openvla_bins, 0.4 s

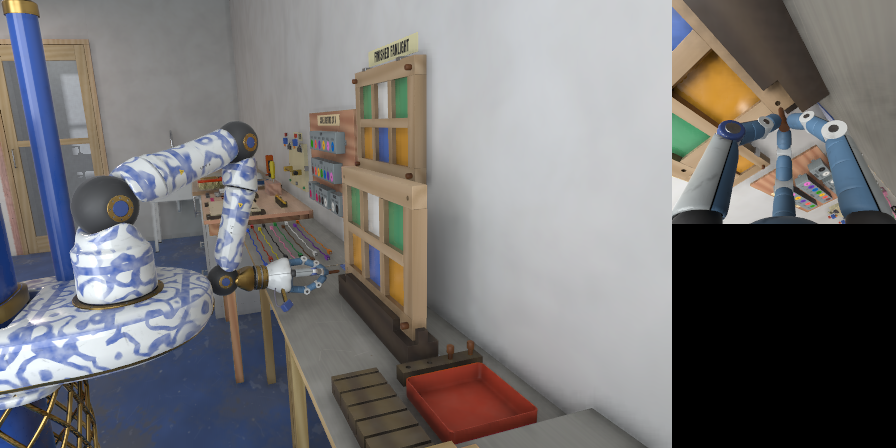R -37 126 1188, 92 -2 40, -38 23 89, 8, tips 0 -12 146, 11 6 146, -9 6 146. Base. Camera 1263, -4 -97 -22

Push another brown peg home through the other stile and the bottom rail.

133 127 131 128 127 127 0 128 128 128 128 128 128 128 128 128 128 128 128
